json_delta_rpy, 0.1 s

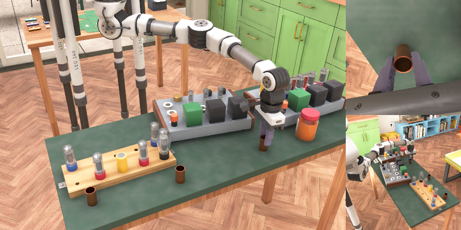R 879 250 44, -1 0 -100, -96 27 1, 27. Base. Camera 1504 -473 729, -73 42 -54, 51 86 -1

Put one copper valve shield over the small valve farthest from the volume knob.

{"arm": {"position": {"x": -1.9, "y": 0.2, "z": 17.6}, "grip": 0.00}}
